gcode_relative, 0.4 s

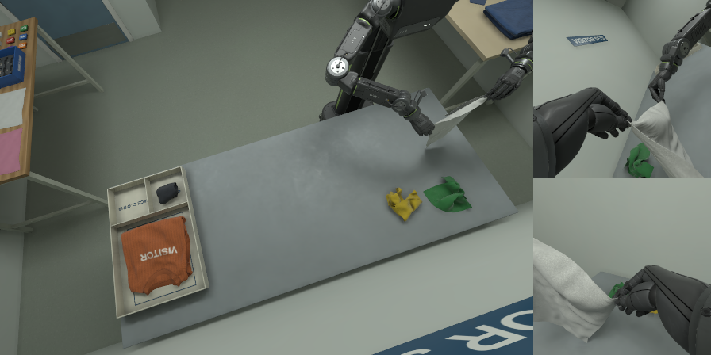R 580 -113 233, 10 65 -76, 98 7 20, 0, tips 13 42 104, 20 43 106, 3 38 105, -10 39 102, -23 40 92. L 555 85 343, 23 -45 -86, -48 72 -50, 0, tips 12 -44 103, 19 -46 107, 3 -42 107, -11 -39 102, -23 -40 92. Base. Camera 945 -894 1187, -35 3 -93, 28 96 -7

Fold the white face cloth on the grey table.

T1 G91 G1 X-1.5 Y-9.6 Z21.4 A-12.6 B-5.7 C-1.4 S0.0
T2 G91 G1 X4.5 Y6.8 Z-18.2 A1.2 B-1.5 C-2.5 S0.0
